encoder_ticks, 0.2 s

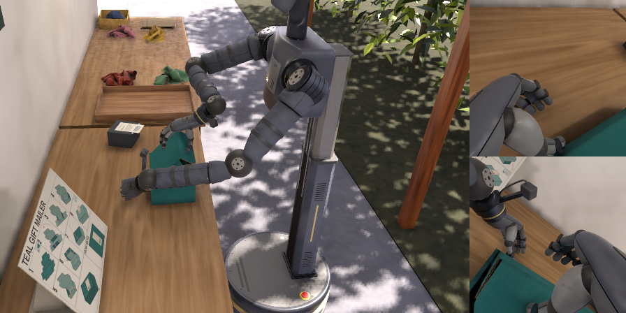R joints 68 12 -97 111 14 -96 99, 482 47 201, 26 0 -97, 97 1 26, 75, tips 15 1 124, 22 91 125, 3 91 125, -12 92 121, -27 92 108. L joints 40 14 -33 45 77 -53 1, 626 74 51, -30 -67 -67, -95 21 22, 50, tips 15 -14 124, 21 -79 125, 3 -79 125, -13 -80 122, -27 -82 110. Torso joints 810. Base. Camera 563 1480 1062, -18 -83 -53, -98 18 5
2817,2190,942,3314,2206,954,3170,75,15,1,124,22,91,125,3,91,125,-12,92,121,-27,92,108,2503,2203,1673,2565,2920,1442,2058,50,15,-14,124,21,-79,125,3,-79,125,-13,-80,122,-27,-82,110,810,0,0,2048

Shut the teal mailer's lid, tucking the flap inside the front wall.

2786,2187,908,3290,2167,974,3194,75,15,1,124,21,91,125,3,91,125,-12,92,121,-27,94,108,2505,2201,1674,2559,2921,1442,2054,49,15,-14,125,21,-79,126,4,-79,125,-13,-80,122,-27,-82,110,810,0,0,2048
